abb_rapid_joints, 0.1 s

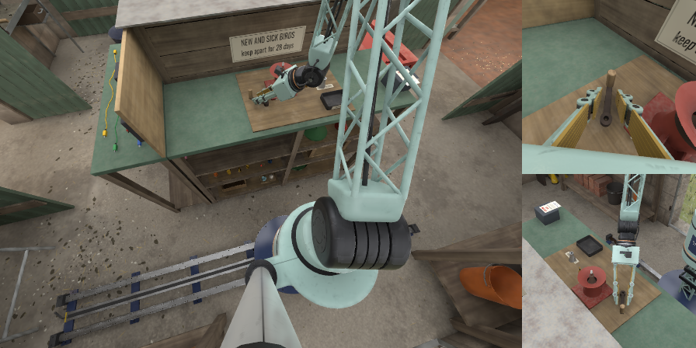R joints 16 47 129 115 45 5, 760 12 38, 51 52 -68, 71 -70 0, 36. Torso joints 157. Camera 38 195 703, 40 -11 -91, -26 -97 0
MoveAbsJ [16.4,46.9,129.3,114.8,45.2,4.6], vmax, fine, tool0;
g_MoveTo 36.3;
Set_torso [156.8];

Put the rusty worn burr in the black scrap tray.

MoveAbsJ [16.6,46.1,129.6,114.2,45.0,5.2], vmax, fine, tool0;
